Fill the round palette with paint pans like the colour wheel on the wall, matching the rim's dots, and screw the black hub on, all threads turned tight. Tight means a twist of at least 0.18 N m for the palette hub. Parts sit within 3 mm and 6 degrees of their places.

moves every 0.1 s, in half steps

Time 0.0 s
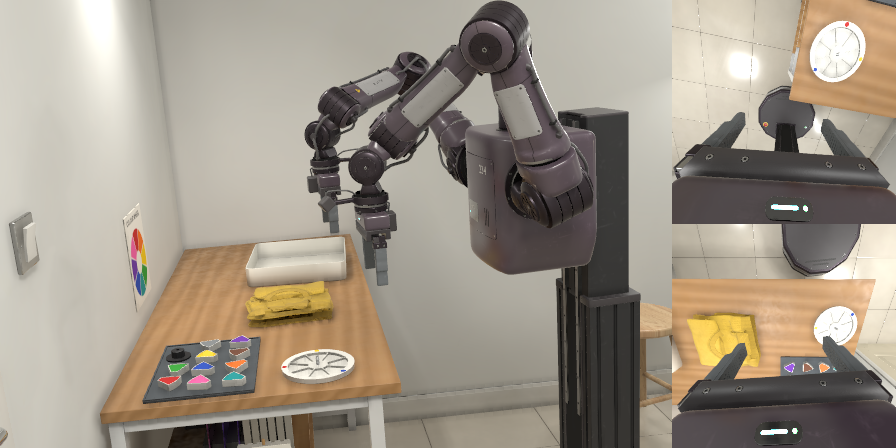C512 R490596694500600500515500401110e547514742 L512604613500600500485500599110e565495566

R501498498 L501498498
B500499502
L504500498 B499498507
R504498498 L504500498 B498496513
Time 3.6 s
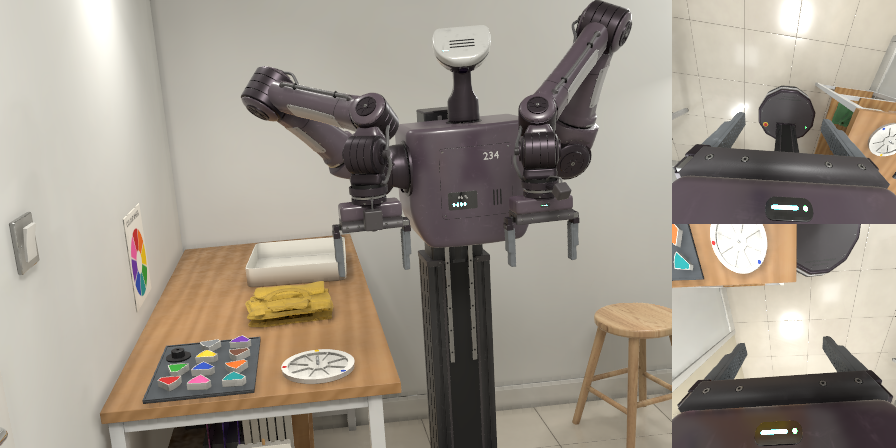C512 R511596595500600500599500511110e466514654 L593604614500600500401500488110e641495665

B496492523
B497494516
B498497509
hold
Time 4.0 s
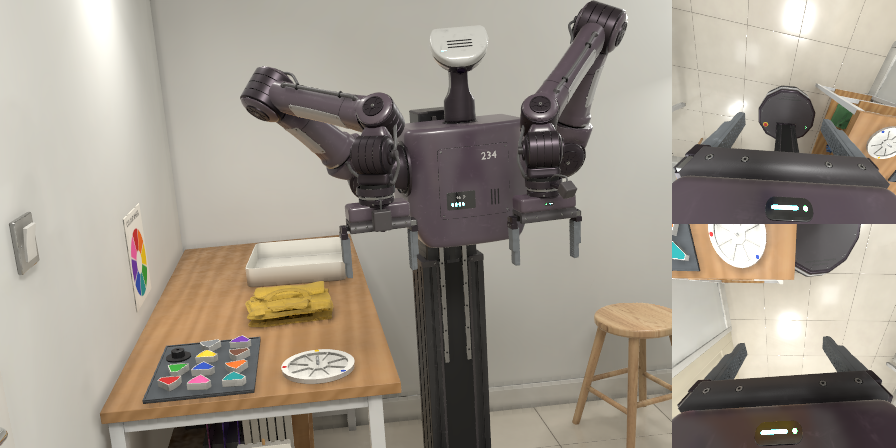C512 R514596593500600500599500516110e466514650 L595604616500600500401500484110e641495670

hold
hold
hold
hold
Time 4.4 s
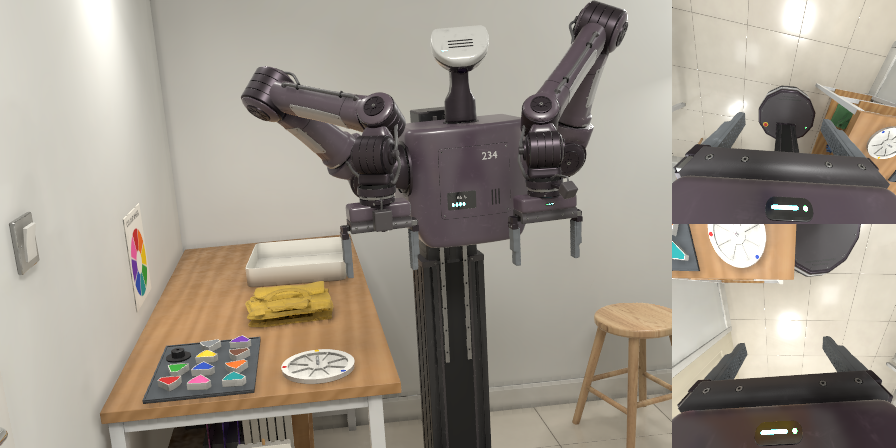C512 R514596593500600500599500516110e466514650 L595604616500600500401500484110e641495670

L500498503
R502490504e502492497 L502492504e498494496
R503478502e504478495 L503480502e498482496
R503466502e504466495 L503466502e498468496
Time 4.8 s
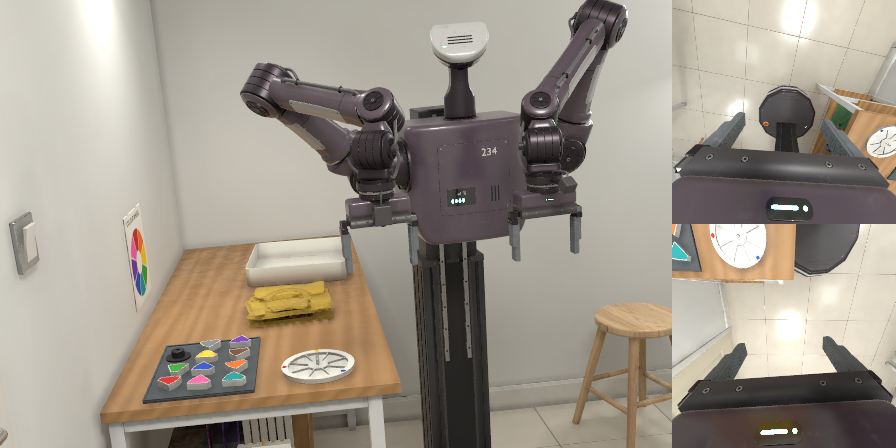C512 R514594593500600500599500516110e466512650 L595602616500600500401500484110e641493670

R500456503e502458497 L502456501e500460497
R500448503e504454498 L500448503e499458502
R500450503e504456498 L500450503e499458502
R502454504e505456496 L502454504e498460499
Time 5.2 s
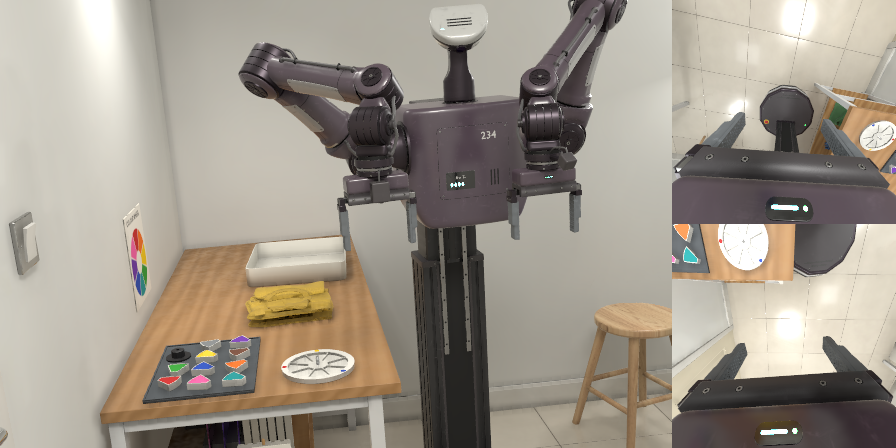C512 R514582593500600500599500516110e466502650 L595590616500600500401500484110e641483671

R503456502e505458496 L503458502e500460497
R503458502e504460495 L503460502e498462496
R500462503e502462494 L502464501e498462493
R500460503e502460497 L500460503e498462496
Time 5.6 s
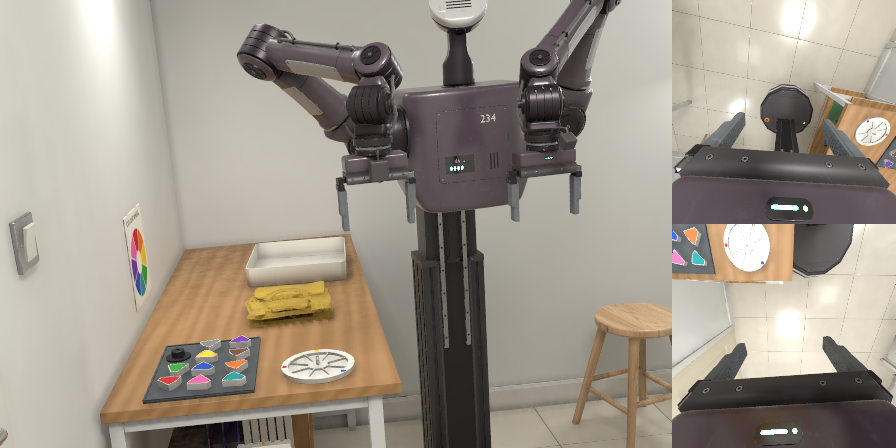C512 R514573593500600500599500516110e466493650 L595581616500600500401500484110e641474671

R502460504e504460498 L502460504e500462497
R502462504e504460495 L502462504e498462496
R502460504e504460495 L502460504e498462496
R503460502e504460495 L503462502e499462494
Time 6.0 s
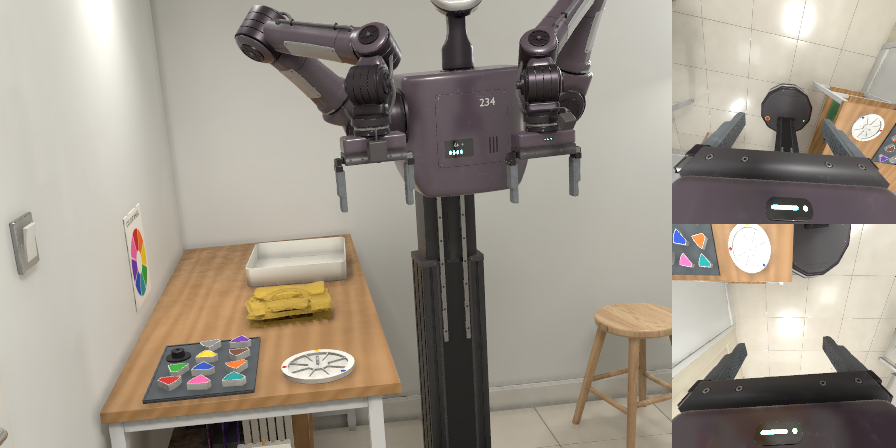C512 R514564593500600500599500516110e466484651 L595572616500600500401500484110e641465671

R502460501e504460495 L502462501e498462493
R502466501e502462494 L500466503e496462492
R502476504e500470493 L500476503e496470489
Le497486490
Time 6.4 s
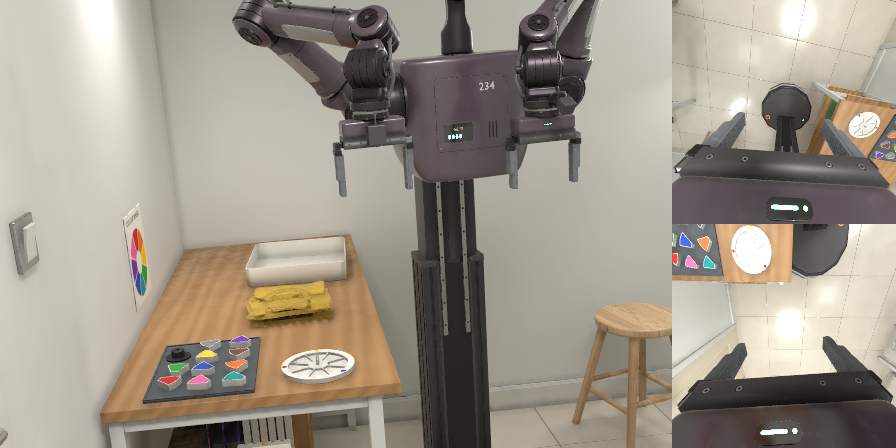C512 R514559593500600500599500516110e466476650 L595566616500600500401500484110e641457670

L503498502
R502498501
hold
hold
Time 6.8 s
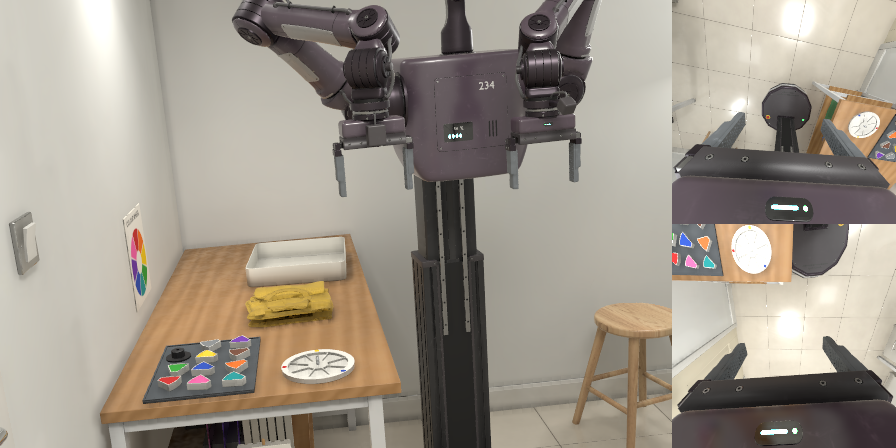C512 R514559593500600500599500516110e466476650 L595566616500600500401500484110e641457669

R495498506500494500460
R484504511500486500460
R468514516500476500460e489498521
R450524522500464500500e483500532
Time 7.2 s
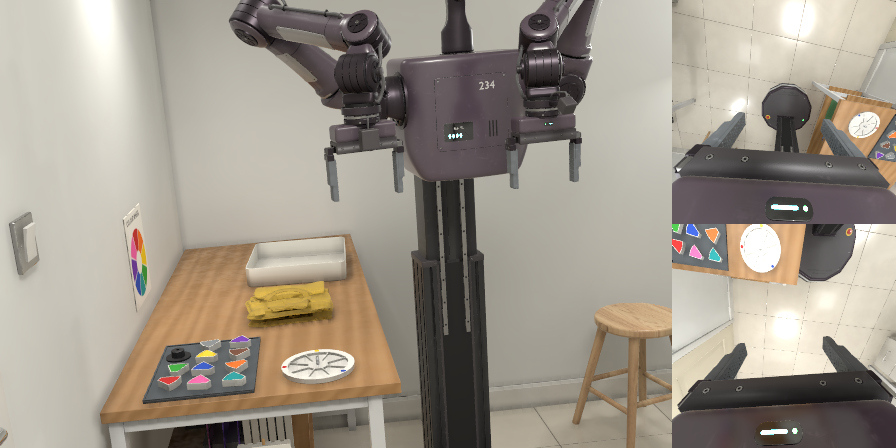C512 R510560595500600500596500526110e463476653 L595566616500600500401500484110e641457670

R438534528499456502500e478506539
R431544530499450502460e477510540
R430548529500448500470e472518537
R430552529500448500500e470526532
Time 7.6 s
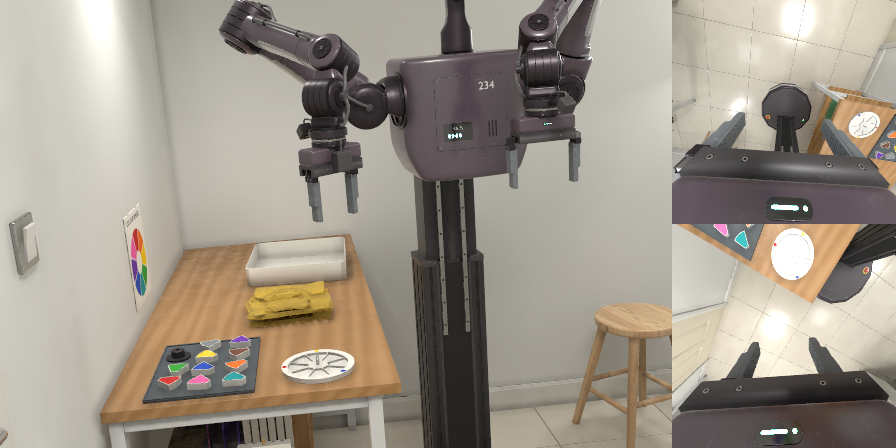C512 R493571601501600500577499564070e457480662 L595566616500600500401500484110e641457670

R428556531499448502500
R428560531499446502500
R430562532500446503500
R430564532500448503500e494506521
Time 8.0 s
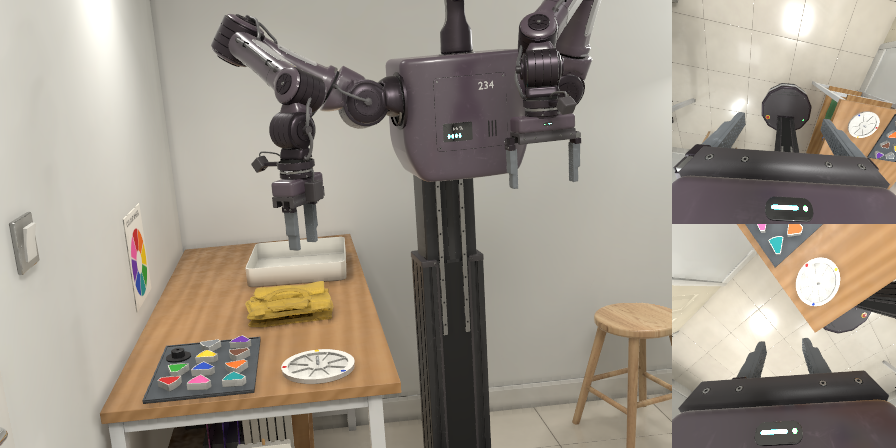C512 R478584606500600500550500587051e451486670 L595566616500600500401500484110e641457669

R428568531500448500500e499500514
R428568531500448500500
R428570531499448502500
R428574531499446502500
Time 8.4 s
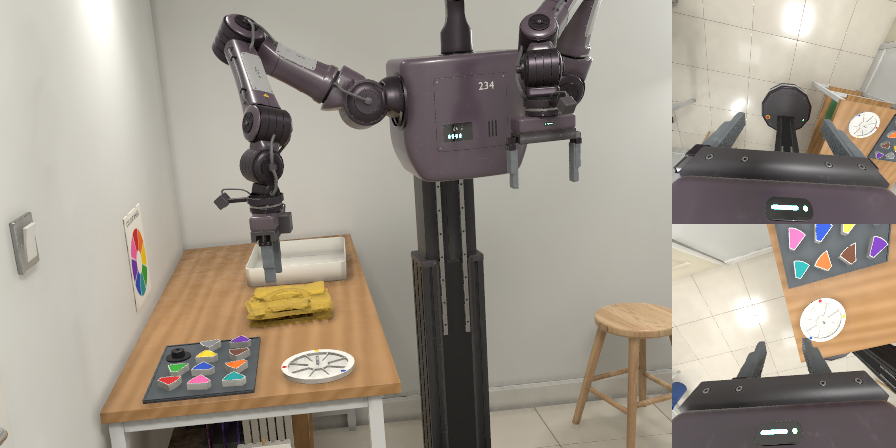C512 R462600612501600500511500599051e451486673 L595566616500600500401500484110e641457670

R428574531499446502500
R430574529499448502500
R431578530500448500500
R431580530500446500500
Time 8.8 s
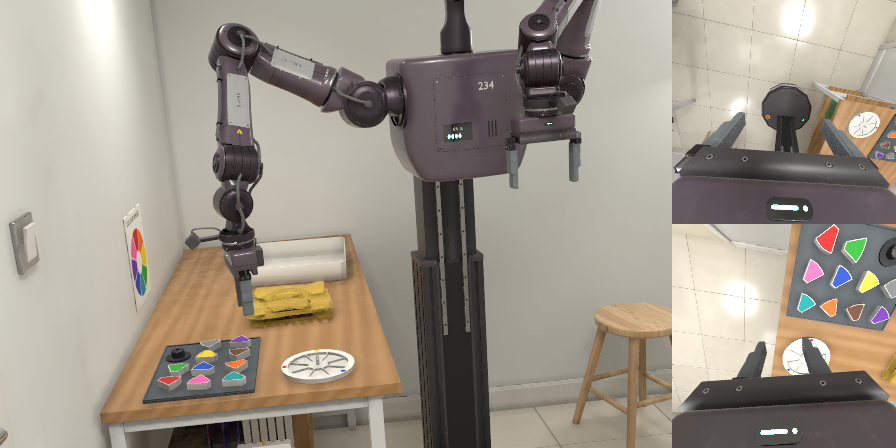C512 R444620619501600501466500594051e448491668 L595566616500600500401500484110e641457670

R430580529499446502500
R428580531499448502500
R428582531499448502500
R431582528499448502500
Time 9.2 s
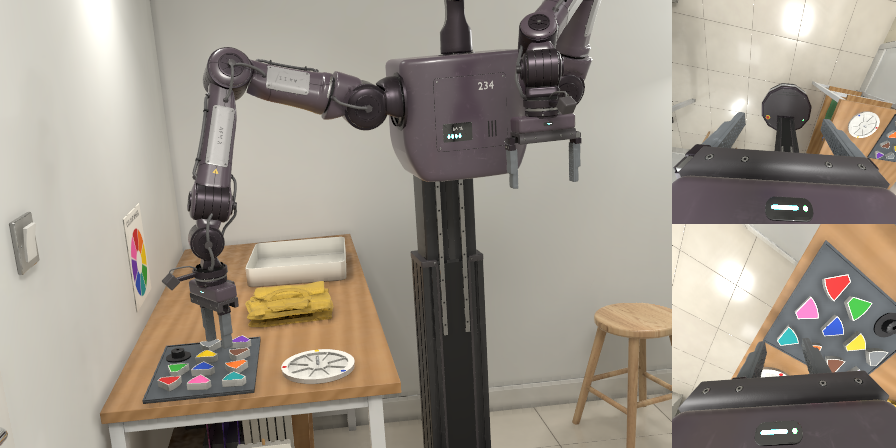C512 R427639626500600501431500573051e444503663 L595566616500600500401500484110e641457670

R439576527500452500500
R447564523498460499500
R464544518497472500500
R479524511499482502500
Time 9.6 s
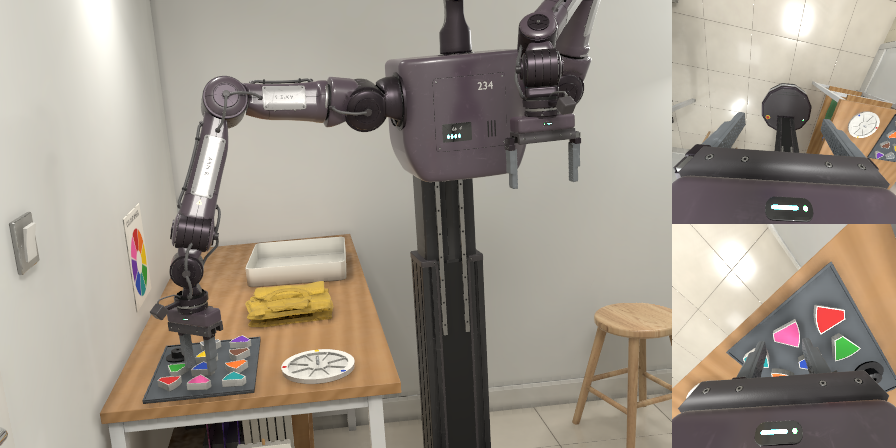C512 R417652630501600500414501552051e441517663 L595566616500600500401500484110e641457670

R492508504
R500500503
hold
hold
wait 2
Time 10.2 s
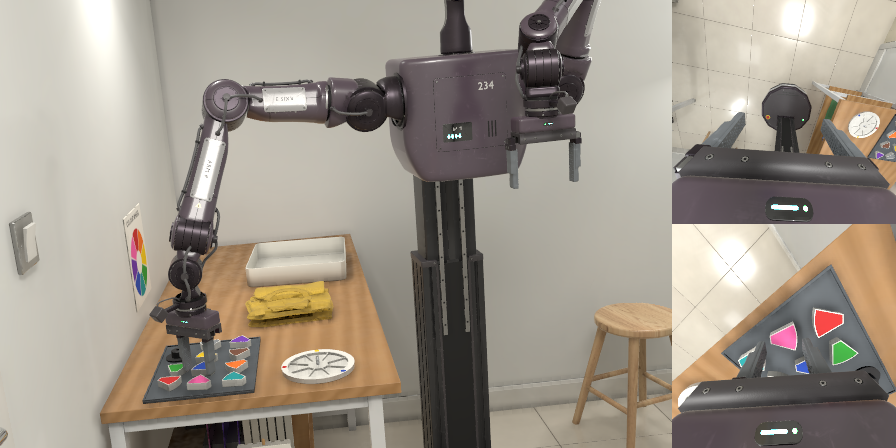C512 R416653630500600500413500550051e441518663 L595566616500600500401500484110e641457670

R503496502
hold
hold
hold
R502514501500498500500
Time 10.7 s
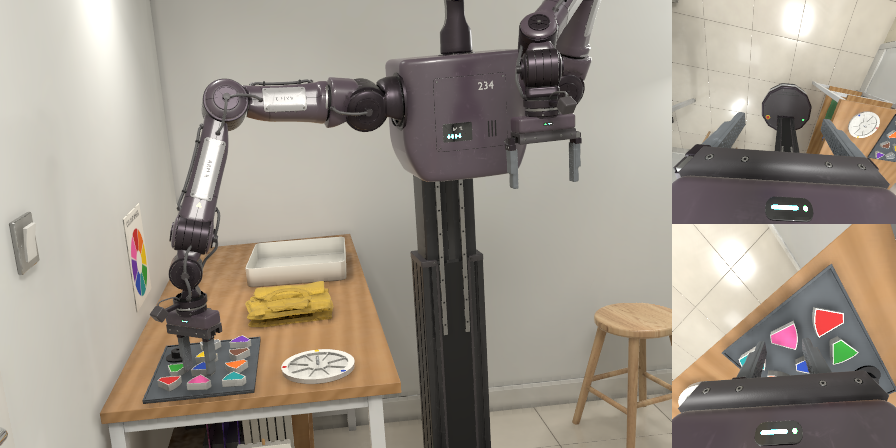C512 R416653630500600500414500550051e441518663 L595566616500600500401500484110e641457670

R500528500
R500530503
R500522500
R503512502
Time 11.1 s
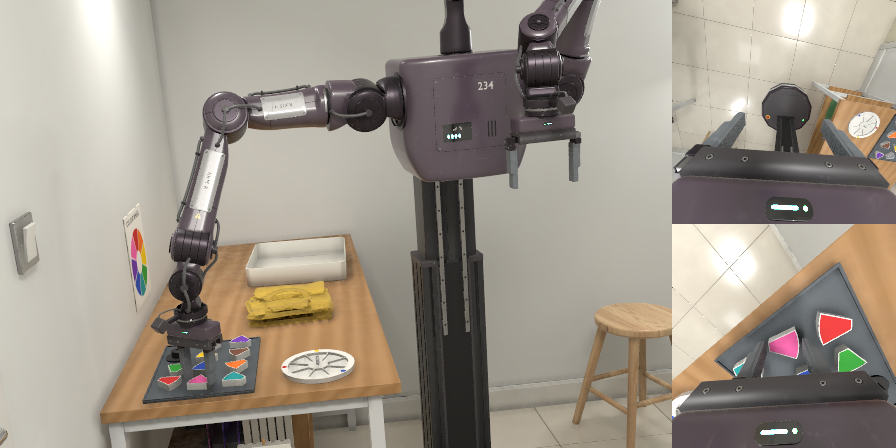C512 R416659630501600500413500549051e441526664 L595566616500600500401500484110e641457670

hold
hold
R500496503499500502490
hold
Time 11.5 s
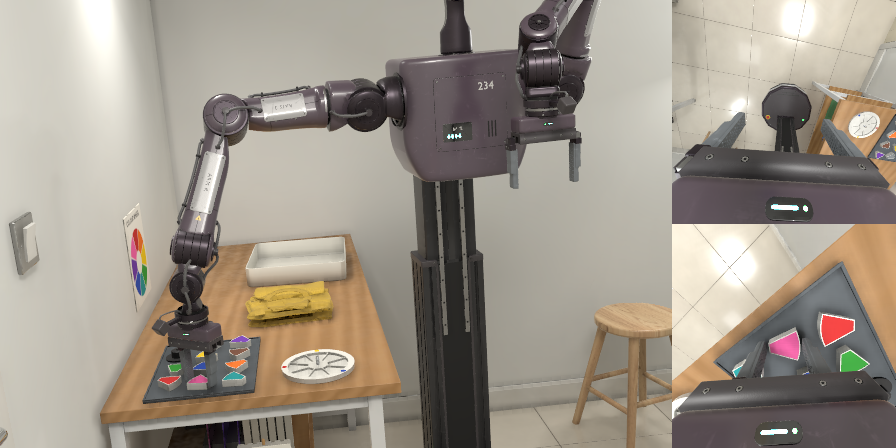C512 R416660630500600500413500549051e441526664 L595566616500600500401500484110e641457670

R500498503500500500500
hold
hold
hold
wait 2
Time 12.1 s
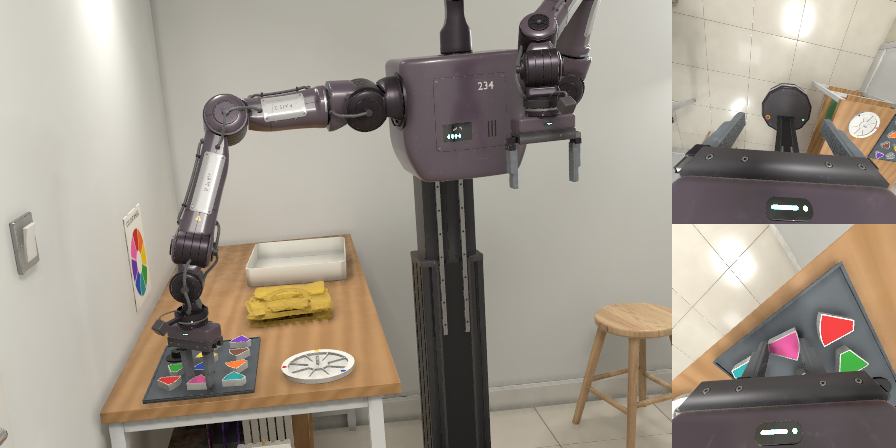C512 R416660630500600500413500549043e441526664 L595566616500600500401500484110e641457670

R502472501
R503450502
R509448504500494500500
R522460507500486500500
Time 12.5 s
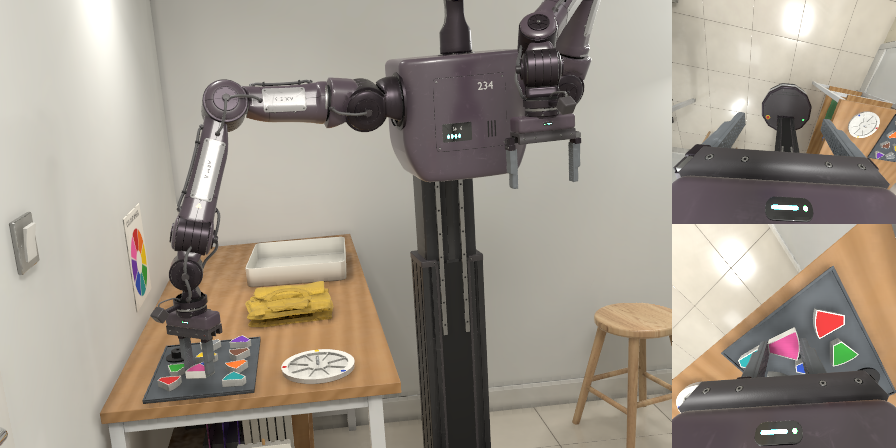C512 R417652630500600500412500548043e441517662 L595566616500600500401500484110e641457670

R540474508500472500500
R557486508500460500500
R570494511500450500500
R579498512500444500500
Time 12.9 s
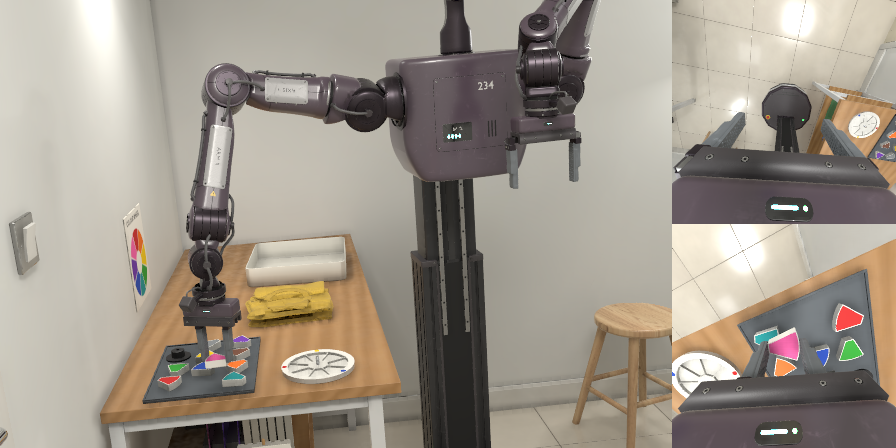C512 R428649631500600500402500521043e443510661 L595566616500600500401500484110e641457670

R581498512500442500500
R582498515500442500500
R582498515498442499500
R580498514500444497500
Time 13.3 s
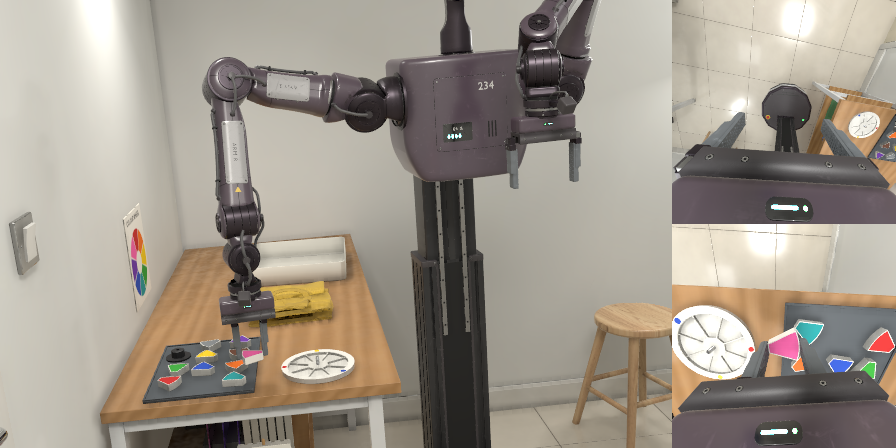C512 R444649634500600500402500481043e444507659 L595566616500600500401500484110e641457670

R581498512501442498500
R580502514500442500500
R574506512500448500500
R563512510500456500500
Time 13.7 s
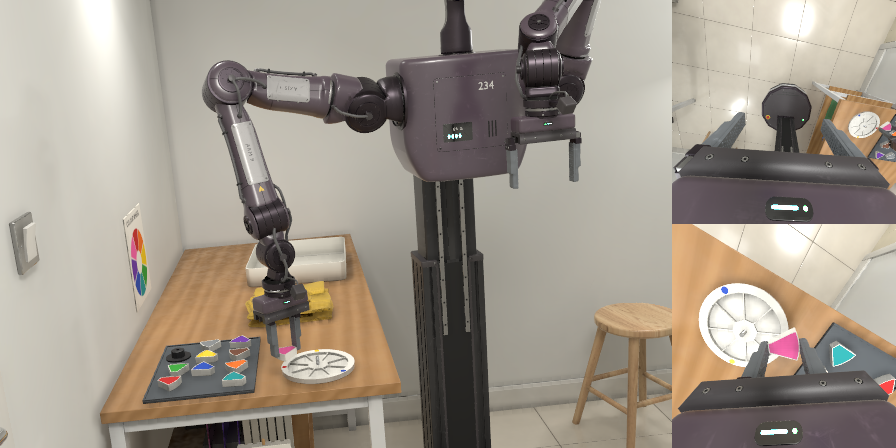C512 R464649636500600500422500437043e444510658 L595566616500600500401500484110e641457670

R542516507500470500500
R525518507500482500500
R513512503
hold
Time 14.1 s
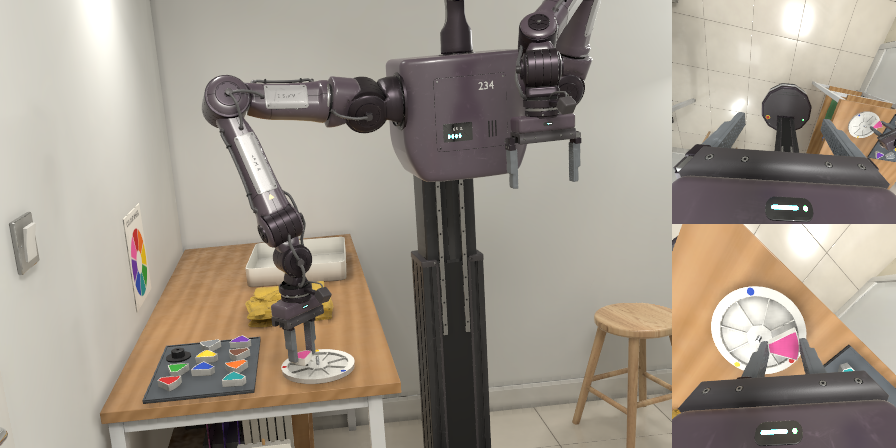C512 R470653637500600500434500425043e442517660 L595566616500600500401500484110e641457670

hold
hold
R502506501
R500514500
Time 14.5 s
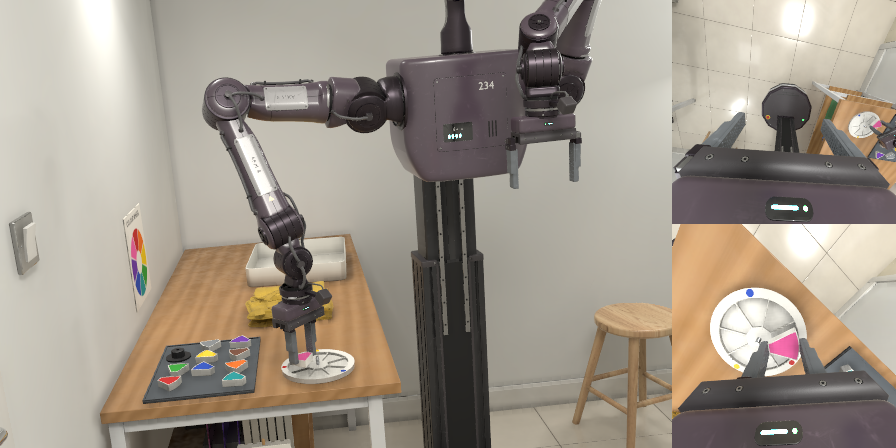C512 R470654637500600500434500425043e442518660 L595566616500600500401500484110e641457670

R500516500
R500516503
R500514503
R502512501
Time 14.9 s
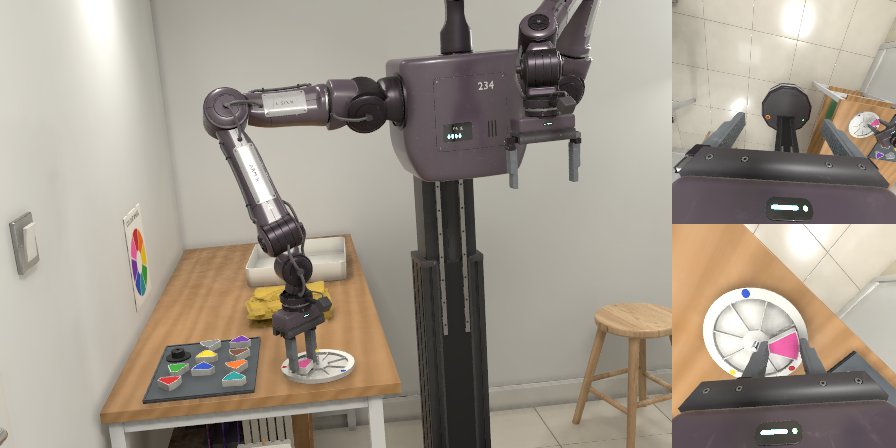C512 R470658637500600500434500425043e441523662 L595566616500600500401500484110e641457670

R502510501
R503508502
R500504503
hold
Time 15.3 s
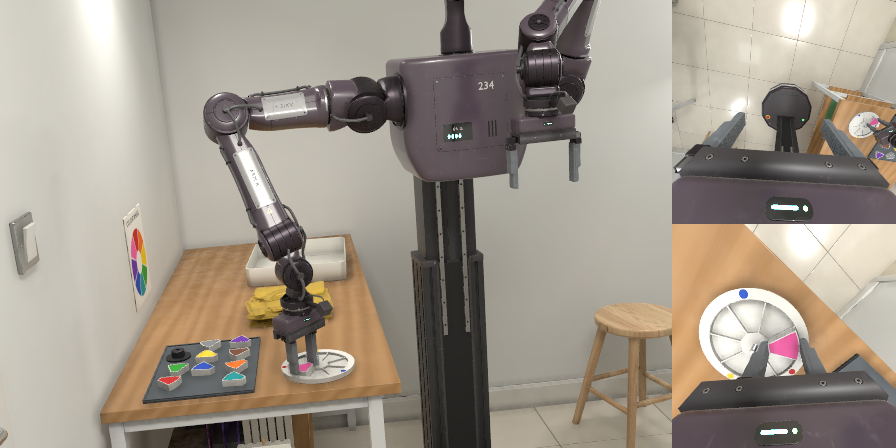C512 R470660637500600500433500425043e441526663 L595566616500600500401500484110e641457670

hold
hold
R502498501500498500508
hold
hold
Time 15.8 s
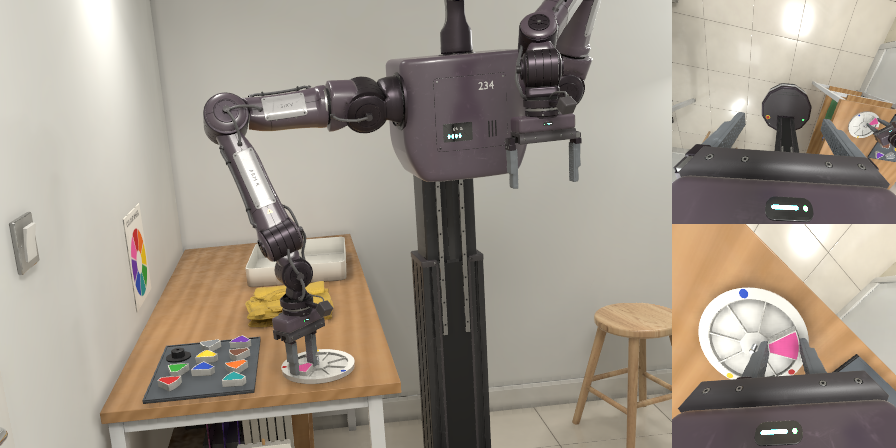C512 R470660637500600500434501425043e441526663 L595566616500600500401500484110e641457670

hold
hold
hold
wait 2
R500474503
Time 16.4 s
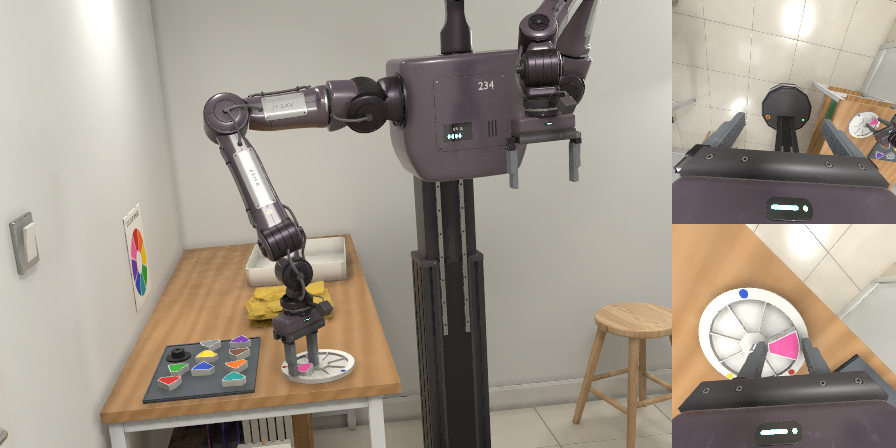C512 R470659637500600500434501425051e441526663 L595566616500600500401500484110e641457670

R500450503500502500500
R492448501499506502500
R476460502500512500500e516438472
R450474499500524500500e515452481
